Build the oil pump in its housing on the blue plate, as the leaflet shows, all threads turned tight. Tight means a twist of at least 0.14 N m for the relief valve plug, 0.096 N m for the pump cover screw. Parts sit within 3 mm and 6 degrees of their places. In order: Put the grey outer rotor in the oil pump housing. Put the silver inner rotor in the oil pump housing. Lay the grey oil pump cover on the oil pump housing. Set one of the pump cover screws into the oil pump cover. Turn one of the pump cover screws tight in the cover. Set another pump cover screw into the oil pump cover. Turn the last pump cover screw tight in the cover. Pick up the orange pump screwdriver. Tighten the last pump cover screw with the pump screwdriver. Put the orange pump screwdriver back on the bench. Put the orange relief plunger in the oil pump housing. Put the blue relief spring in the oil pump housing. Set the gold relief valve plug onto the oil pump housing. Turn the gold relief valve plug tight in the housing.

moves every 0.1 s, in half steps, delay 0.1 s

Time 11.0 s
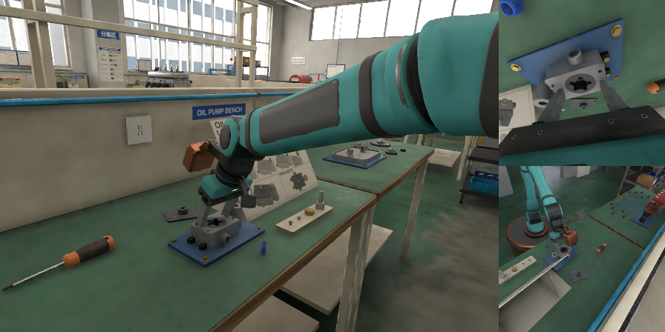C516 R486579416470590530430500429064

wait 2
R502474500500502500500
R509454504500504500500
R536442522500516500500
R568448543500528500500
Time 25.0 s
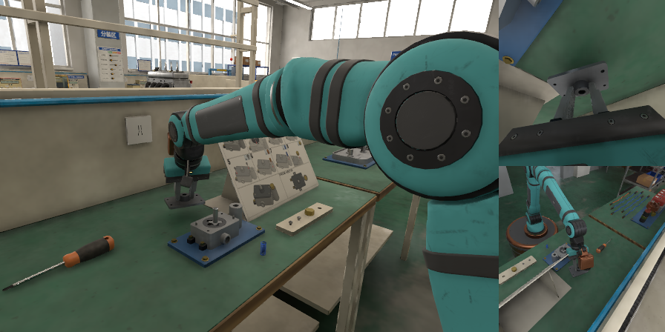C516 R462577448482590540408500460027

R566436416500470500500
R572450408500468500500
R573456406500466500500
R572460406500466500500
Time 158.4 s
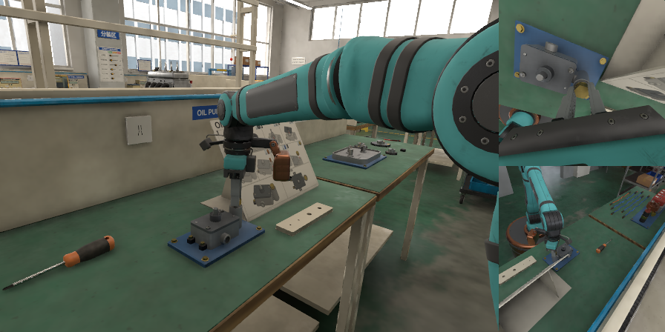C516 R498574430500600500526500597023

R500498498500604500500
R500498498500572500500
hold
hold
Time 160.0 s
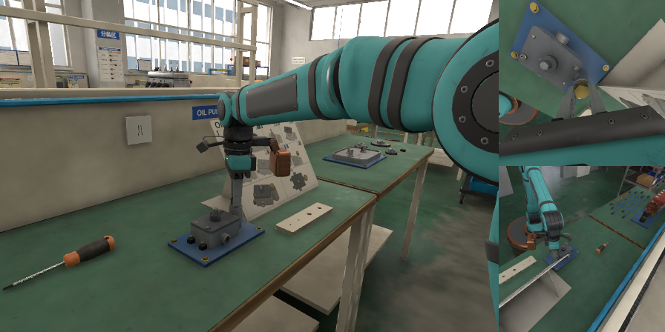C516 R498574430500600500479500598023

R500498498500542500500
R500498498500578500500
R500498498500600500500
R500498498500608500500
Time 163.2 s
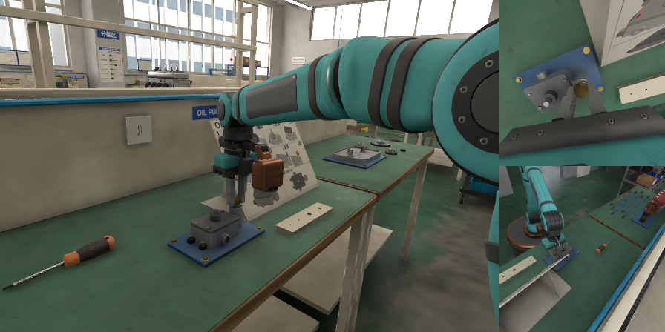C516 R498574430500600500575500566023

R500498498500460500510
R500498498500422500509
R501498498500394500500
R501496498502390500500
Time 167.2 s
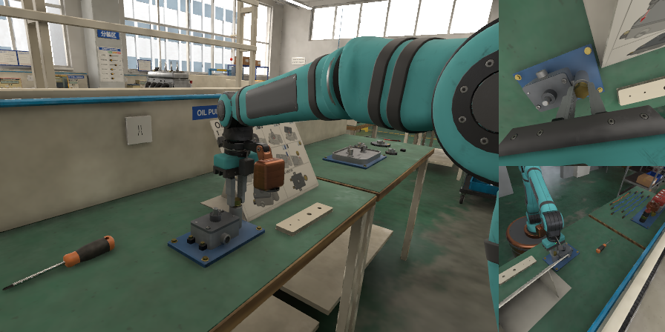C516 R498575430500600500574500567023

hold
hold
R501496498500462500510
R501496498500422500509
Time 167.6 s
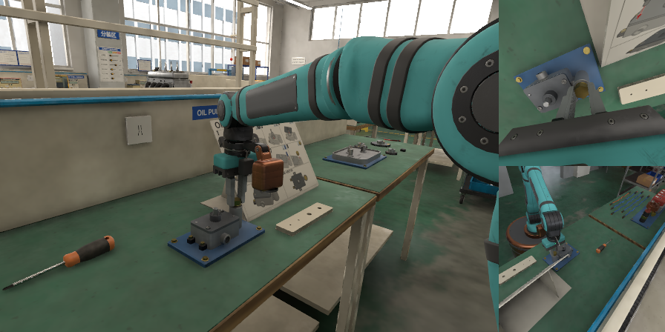C516 R498575430500600500571500571032

R500496498500396500500
R500498498502390500500
R499498496502390500500
R501498496502396500500
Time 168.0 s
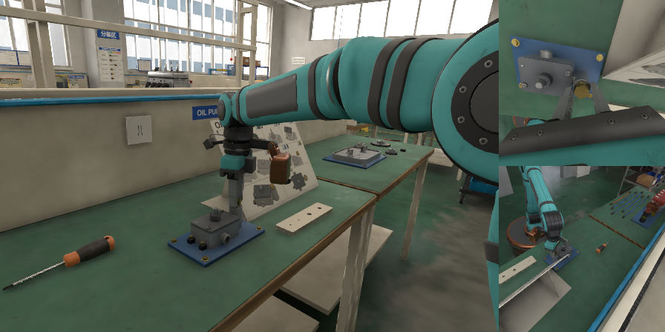C516 R498575430500600500519500598032

R501496496500430500500
R501496498500466500482
hold
R500498498500508500500
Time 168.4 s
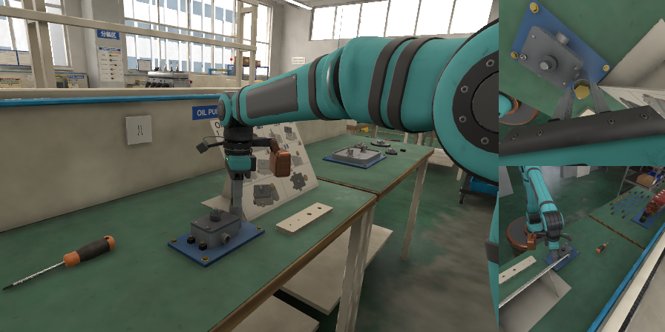C516 R498574430500600500479500598023

R500498498500542500500
R500498498500578500500
R500498498500600500500
R500498498500608500500
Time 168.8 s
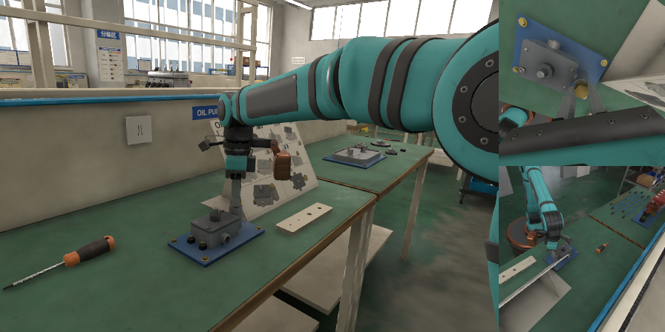C516 R498574430500600500510500600023

R500498498500608500500
R500498498500604500500
R500498498500572500500
hold
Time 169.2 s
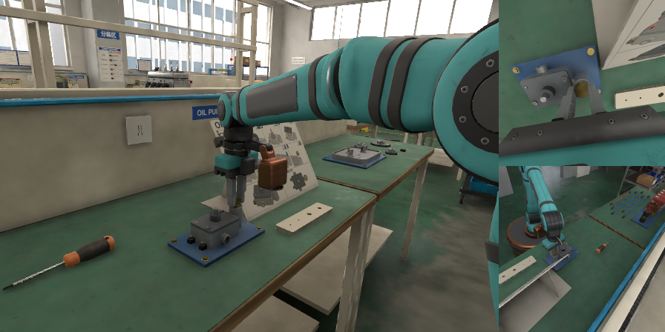C516 R498575430500600500569500573023

hold
hold
hold
R500498498500462500510
R500498498502422500509
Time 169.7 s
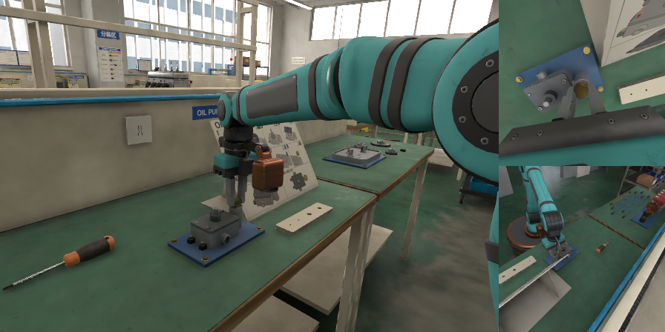C516 R498575430500600500574500567023

R500498498502394500500
R501496498502390500500
R501496498500390500500
R501496498500398500500
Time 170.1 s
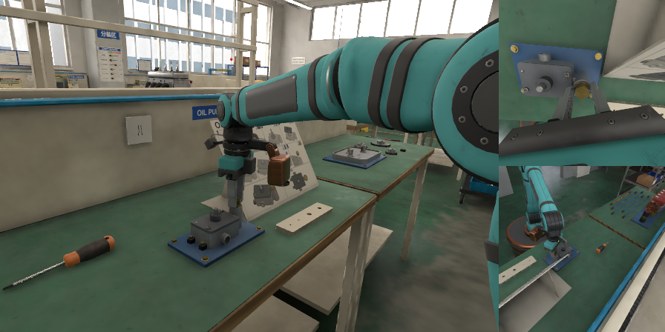C516 R498575430500600500519500598032

R501496498500430500500
R501496496500466500482
hold
R500498498502508500500
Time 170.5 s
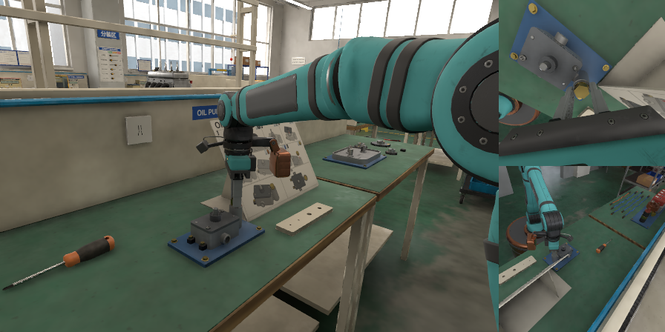C516 R498575430500600500479500598023

R500498498502542500500
R500498498500578500500
R500498498500600500500
R500498498500606500500
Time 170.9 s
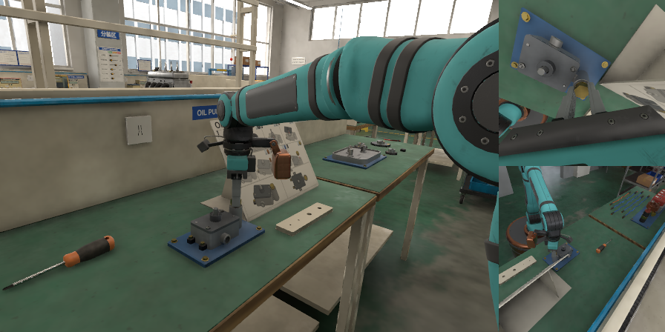C516 R498575430500600500510500600023

R500498498500608500500
R500498498500604500500
R500498498500572500500
hold
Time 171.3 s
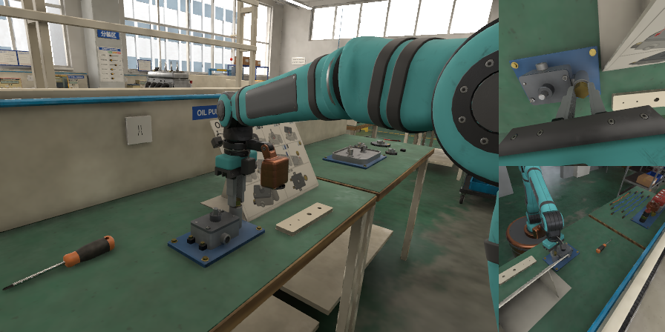C516 R498575430500600500564500577023

hold
hold
hold
R500498498500462500510
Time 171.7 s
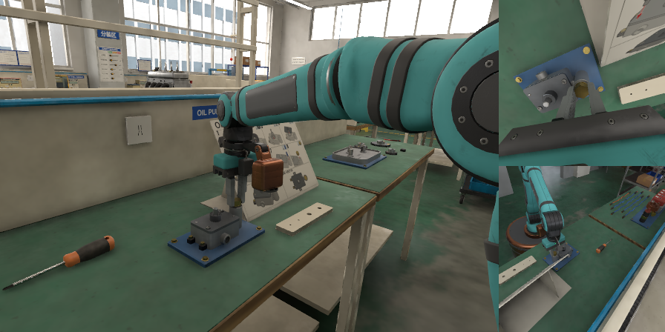C516 R498575430500600500575500567023

R500498498500422500509
R500498498500394500500
R501496498500390500500
R501496498500390502500
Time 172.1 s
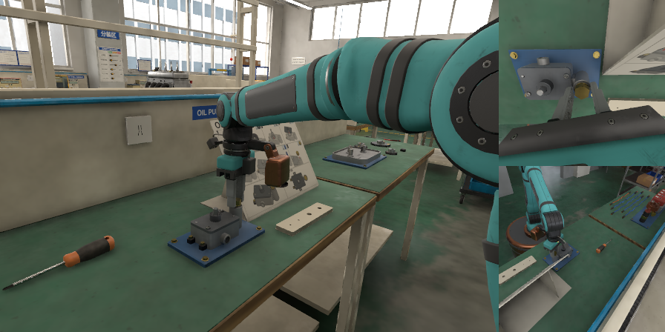C516 R498575430500600500528500596032

R501496498500396502500
R501496496502428500500
R501496496502466500482
hold
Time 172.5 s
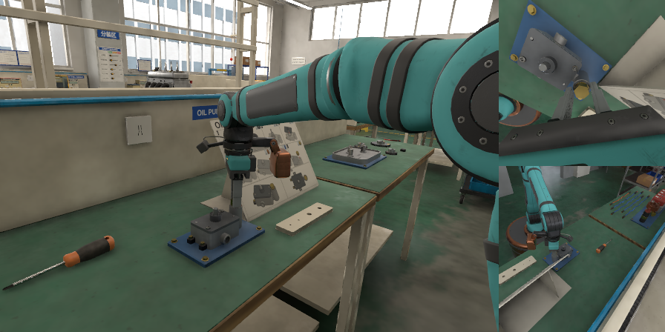C516 R498575430500600500479500598025

R501498498500508500500
R501498498500542500500
R501498498500578500500
R501498498500602500500
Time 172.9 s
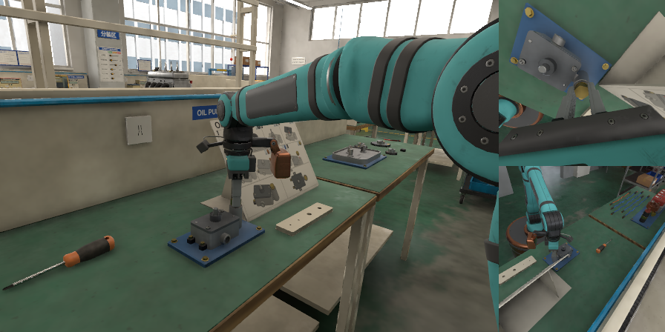C516 R498575430500600500501500600023

R501498498500608500500
R501498498500608500500
R501498498500602500500
R501498498500570500500
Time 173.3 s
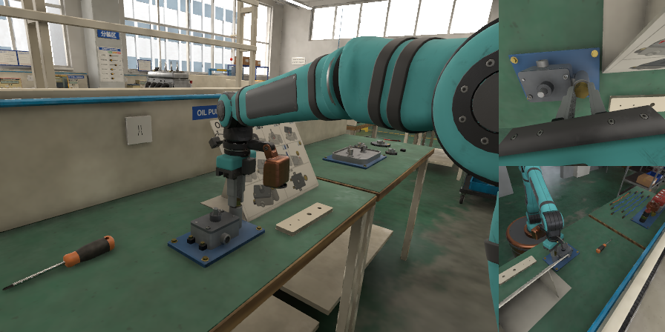C516 R498575430500600500564500577023

R501498498500534500500
hold
hold
hold
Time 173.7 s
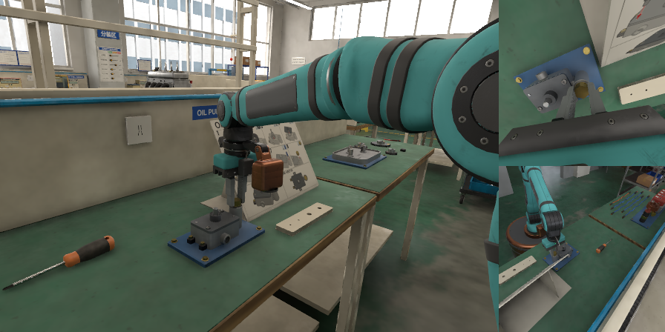C516 R498575430500600500575500567023

R501498498500460500510
R501498498500422500509
R501498498500396500500
R499496496500390500500
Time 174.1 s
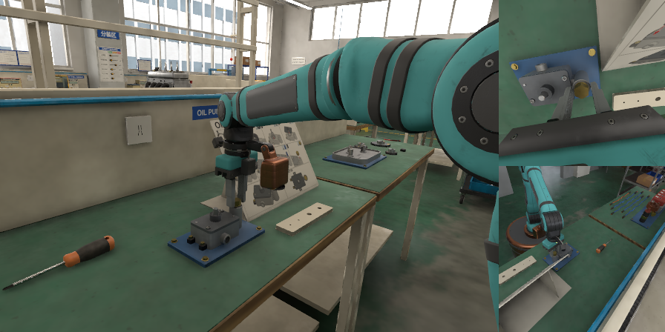C516 R499575430500600500552500586033

R499496496502390500500
R500496498502396500500
R501496498500430500500
R501496498500466500482
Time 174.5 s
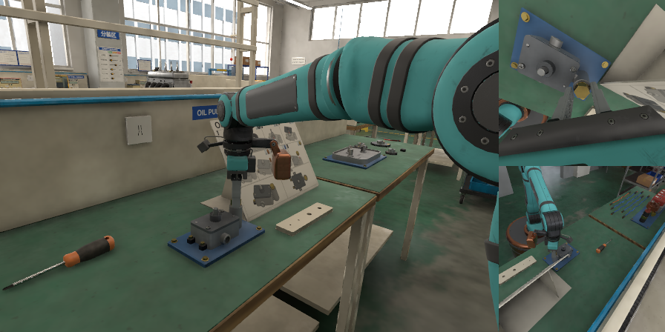C516 R498575430500600500483500599032

hold
R500498498502508500500
R500498498500542500500
R500498498500578500500
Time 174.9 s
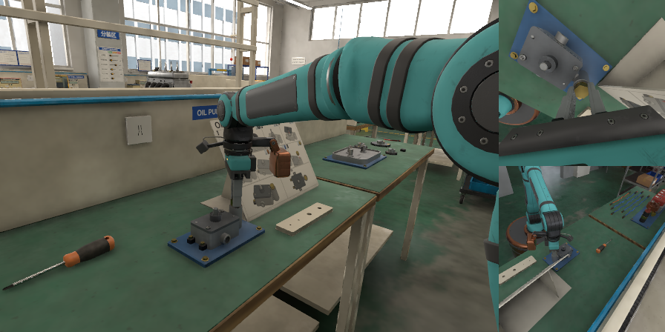C516 R498575430500600500482500598023

R500498498500600500500
R500498498500608500500
R500498498500610500500
R500498498500604500500
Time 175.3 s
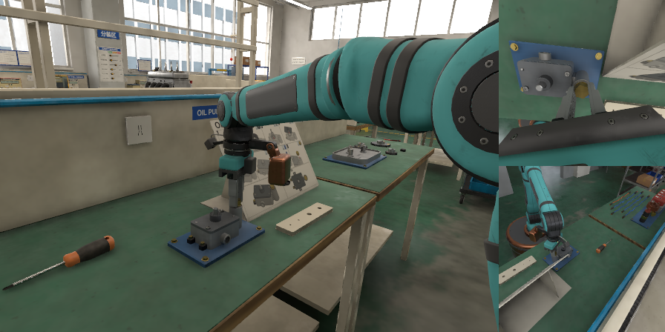C516 R498575430500600500550500586023

R500498498500570500500
R500498498500534500500
hold
hold
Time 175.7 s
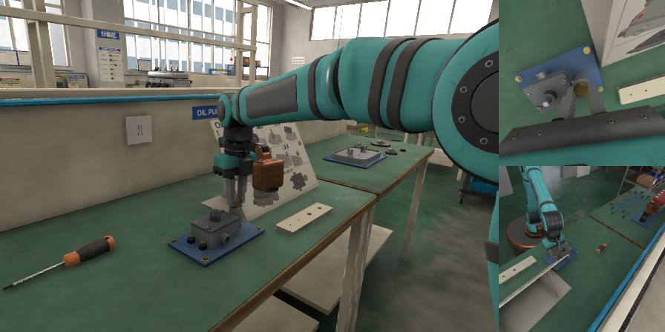C516 R498575430500600500574500567023

hold
R500498498500462500510
R500498498500422500509
R500498498500396500500
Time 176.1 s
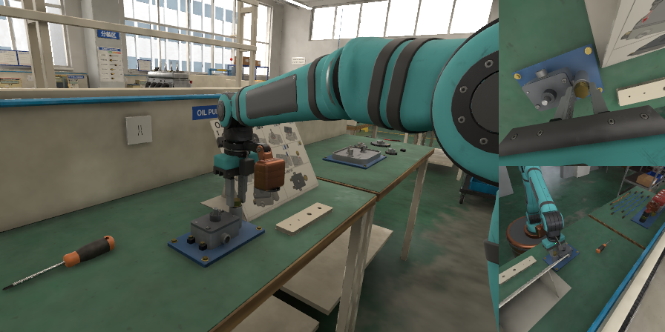C516 R498575430500600500559500581032

R501496498502390500500
R501496498502390500500
R501496496500396500500
R501496496500430500500
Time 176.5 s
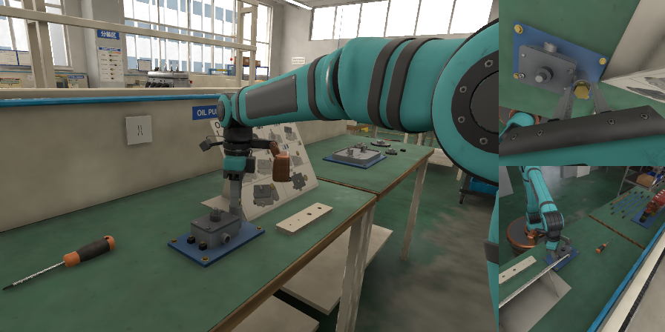C516 R498575430500600500502500600032

R501496498500466500482
hold
R500498498500508502500
R500498498500542502500
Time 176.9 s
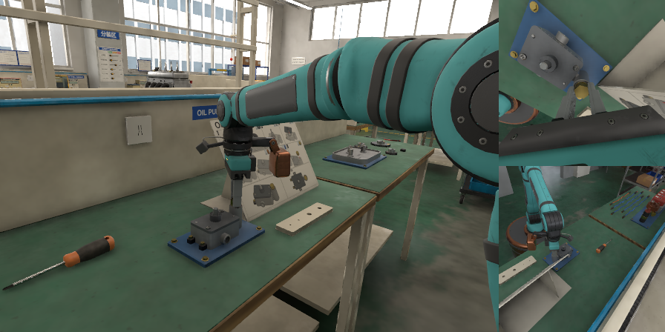C516 R498575430500600500479500598023

R500498498500578500500
R500498498500600500500
R500498498500608500500
R500498498500608500500
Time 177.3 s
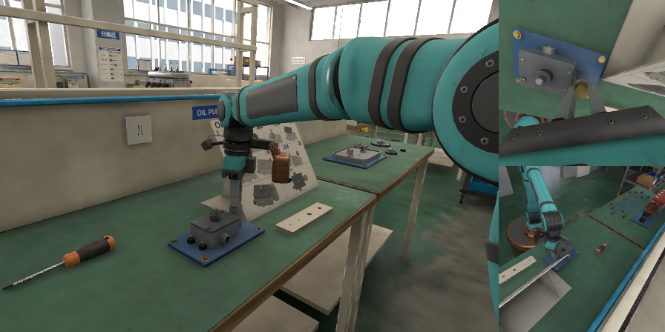C516 R498575430500600500535500594023

R500498498500602500500
R500498498500570500500
R500498498500534500500
hold
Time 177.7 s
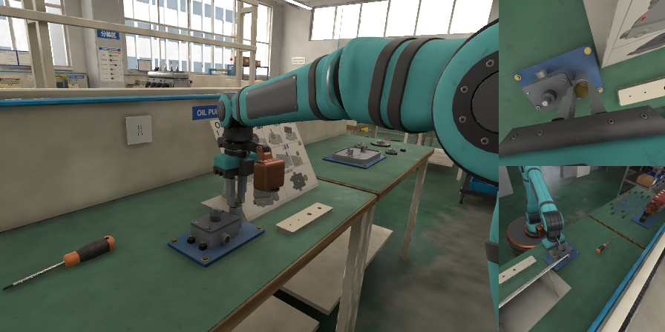C516 R498575430500600500574500567023

hold
hold
R500498498500460500510
R500498498500422500509
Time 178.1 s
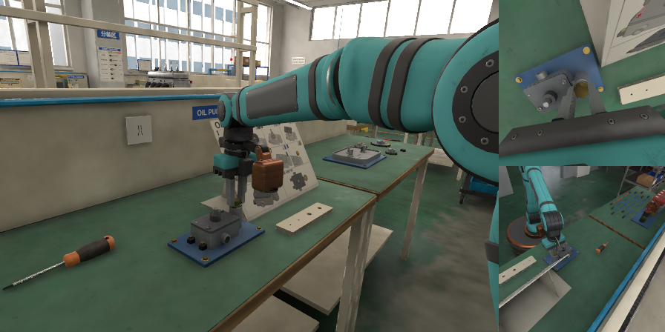C516 R498575430500600500574500567023

R500498498500394500500
R501496498502390500500
R501496498502390500500
R501496496502396500500
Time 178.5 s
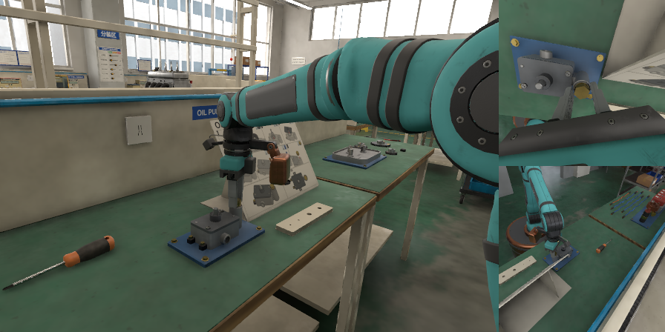C516 R498575430500600500511500599032

R501496496500430500500
R501496498500466500482
hold
R500498498500508500500
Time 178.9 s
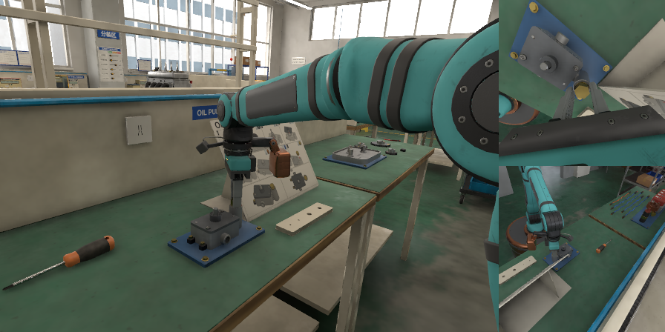C516 R498575430500600500479500598024

R500498498500542500500
R500498498500578500500
R501498498500600500500
R501498498500608500500
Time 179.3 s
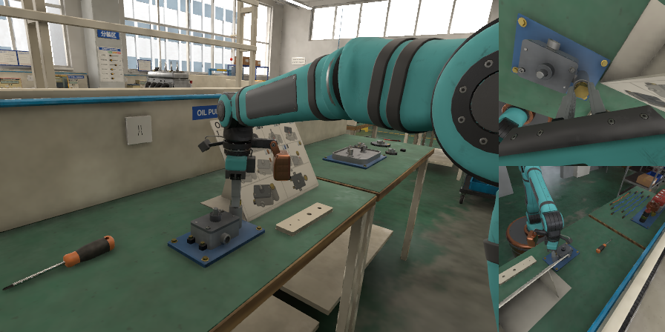C516 R498575430500600500518500598023

R501498498500608500500
R501498498500602500500
R501498498500570500500
R500498498500534500500
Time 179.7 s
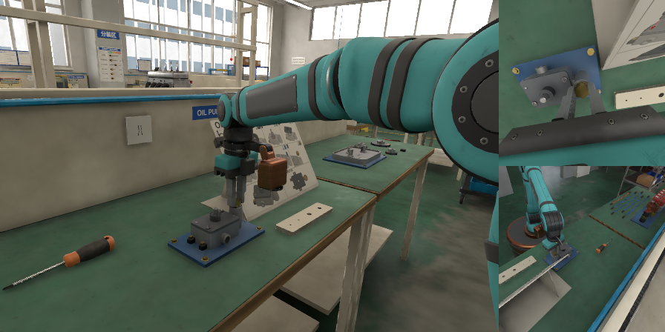C516 R498575430500600500569500573023

hold
hold
hold
R501498498500462500510
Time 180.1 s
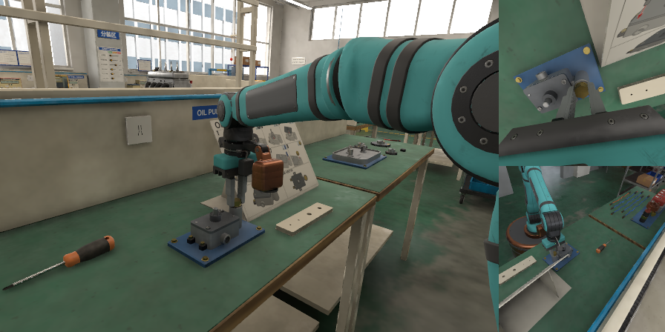C516 R498575430500600500574500567023

R501498498500422500509
R501498498500396500500
R500496498502390500500
R499496496502390500500
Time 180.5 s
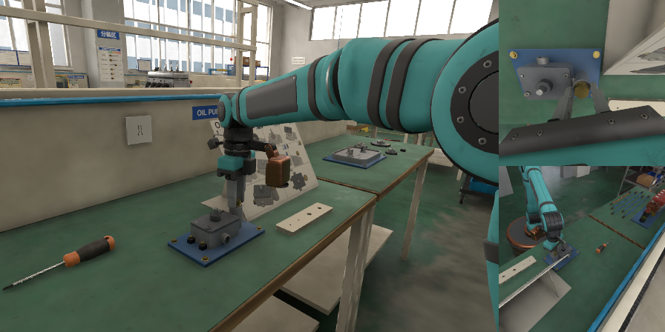C516 R498575430500600500528500596032

R499496496502396500500
R501496498500430500500
R501496498500466500482
hold
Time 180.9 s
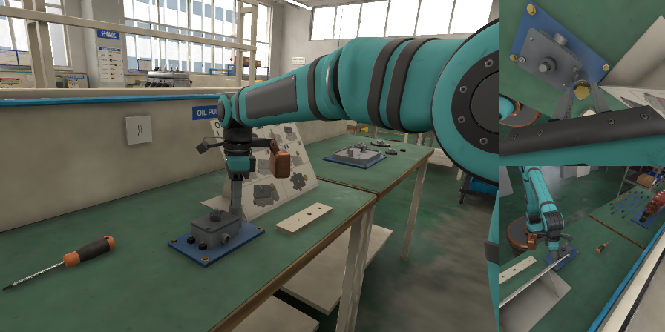C516 R498575430500600500480500598029

R501496498500508500500
R500496498500542500500
R500498498500578500500
R500498498500600500500
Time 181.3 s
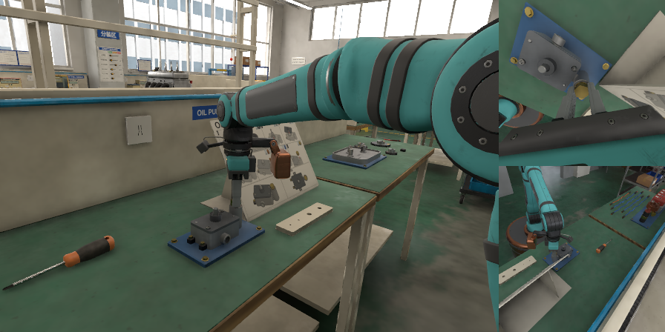C516 R498575430500600500501500600023

R500498498500608500500
R500498498500608500500
R501498498500602500500
R501496498500570500500
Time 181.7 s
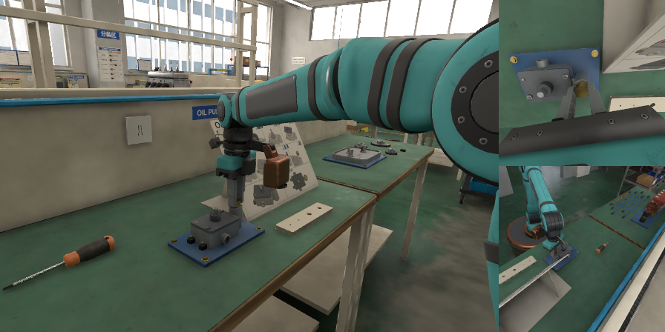C516 R498575430500600500557500582023

R501496498500534500500
hold
hold
hold
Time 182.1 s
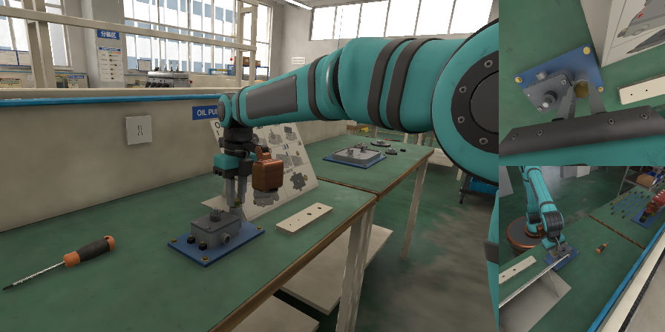C516 R498575430500600500574500567023

R500496498502462500510
R500496498502422500509
R500496498500396500500
R501498498500390500500
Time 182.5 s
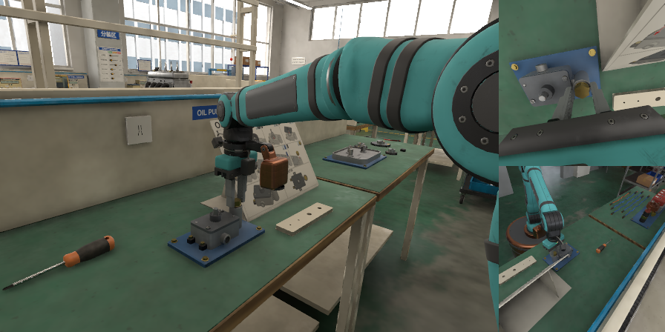C516 R498575430500600500544500590032

R501498498500390500500
R501498496500396500500
R499496496500430500500
R500496498502466500482
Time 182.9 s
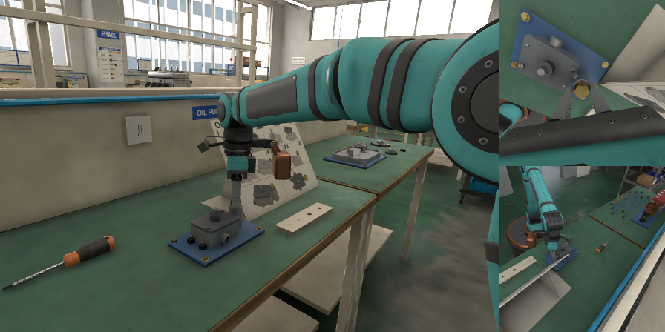C516 R498575430500600499483501599032

hold
R501498498502508500500
R501498498500542500500
R501498498500578500500
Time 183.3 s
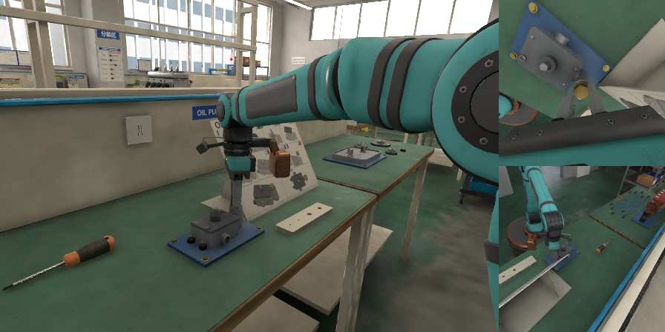C516 R498575430500600500487500599023

R501498498500600500500
R501498498500608500500
R501498498500608500500
R501498498500602500500
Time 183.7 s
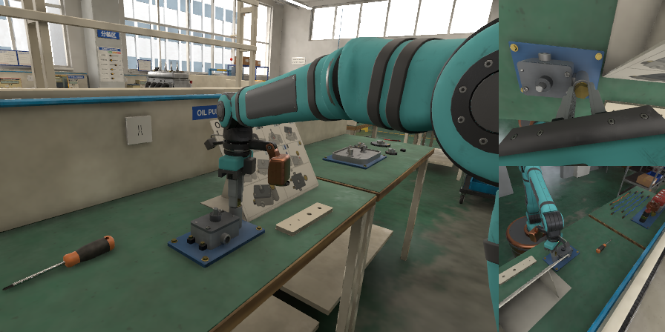C516 R498575430500600500543500590023

R501498498500570500500
R501498498500534500500
hold
hold
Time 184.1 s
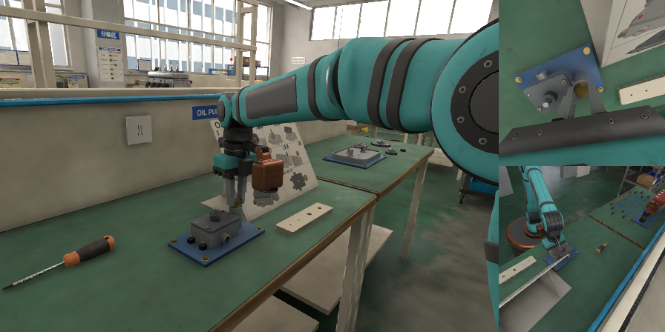C516 R498575430500600500574500567023

hold
R501498498500462500510
R501498498500422500509
R501498498502396500500
R499496496502390500500
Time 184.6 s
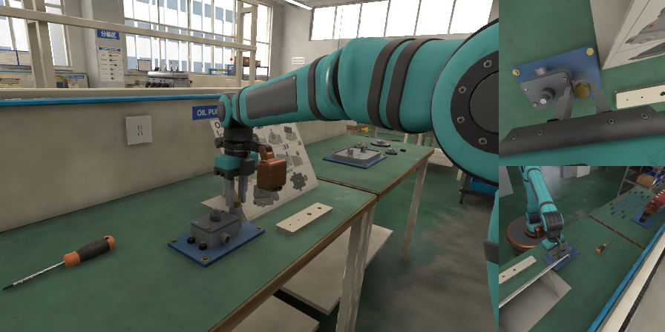C516 R498575430500600500559500581032

R499496496502390500500
R499496496500396500500
R501496498500430500500
R501496498500466500482
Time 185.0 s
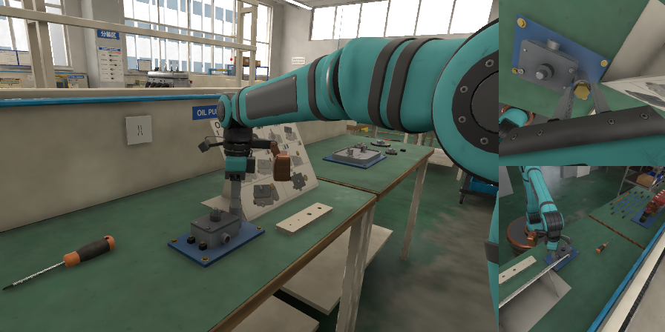C516 R498575430500600500494500600032

hold
R501496498500508500500
R500496498500542500500
R500496498500578500500
